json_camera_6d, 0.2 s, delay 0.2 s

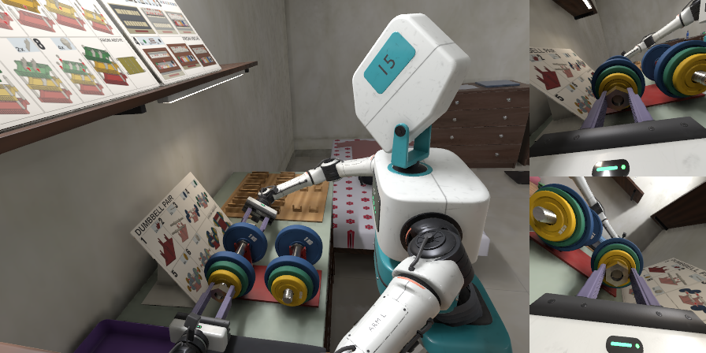R -51 192 1073, -23 41 -89, -88 -48 1, 57. L -116 307 826, 21 -32 92, 98 7 -20, 45. Base. Camera 695, -10 -91 -40
{"right": {"position": [-0.051, 0.192, 1.073], "rotation": [0.419, -0.780, -0.464, -0.879, -0.476, 0.005], "gripper": 0.057}, "left": {"position": [-0.116, 0.307, 0.826], "rotation": [0.004, -0.945, -0.327, 0.977, 0.073, -0.200], "gripper": 0.045}, "base": [0.000, 0.000, 0.000]}

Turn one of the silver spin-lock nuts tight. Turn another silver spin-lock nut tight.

{"right": {"position": [-0.051, 0.193, 1.072], "rotation": [0.011, -0.908, -0.418, -0.974, -0.103, 0.199], "gripper": 0.034}, "left": {"position": [-0.116, 0.307, 0.826], "rotation": [0.650, -0.658, -0.380, 0.730, 0.680, 0.070], "gripper": 0.057}, "base": [0.000, 0.000, 0.000]}
